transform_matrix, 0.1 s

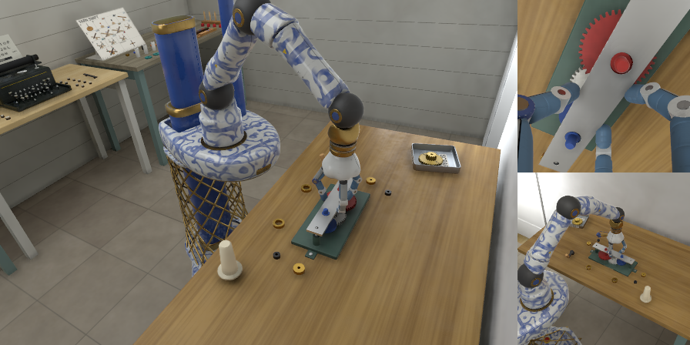R 552 31 910, -3 0 -100, 93 37 -3, 51, tips 0 -36 147, 28 16 146, -28 16 146. Base. Camera 1027 -524 1504, -68 46 -57, 60 79 -8
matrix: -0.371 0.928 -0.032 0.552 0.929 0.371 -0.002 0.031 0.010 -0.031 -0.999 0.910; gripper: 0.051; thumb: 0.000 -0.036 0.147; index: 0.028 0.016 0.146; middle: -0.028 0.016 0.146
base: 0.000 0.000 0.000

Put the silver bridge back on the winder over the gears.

matrix: -0.371 0.928 -0.033 0.552 0.928 0.371 -0.002 0.031 0.011 -0.031 -0.999 0.898; gripper: 0.036; thumb: 0.000 -0.029 0.145; index: 0.024 0.013 0.145; middle: -0.024 0.014 0.145
